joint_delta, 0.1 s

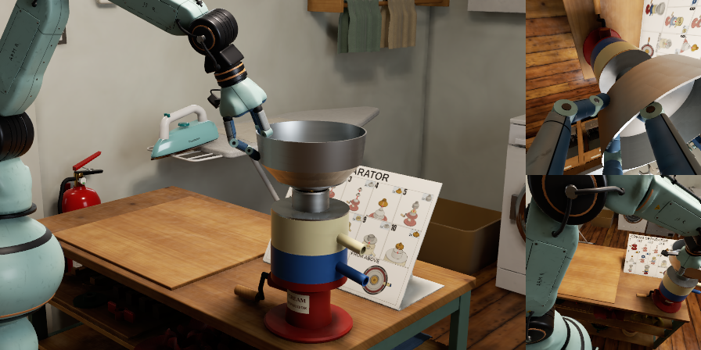R joints 64 19 94 20 47 -40, 301 -494 383, 31 -21 -93, 77 -52 37, 0, tips 0 -14 146, 5 1 145, -4 1 146. Torso joints 312. Base. Camera -715 -1511 721, 68 68 -26, 71 -71 0

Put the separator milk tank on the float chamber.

R501500515510482489519t500521488i477489481m525487479
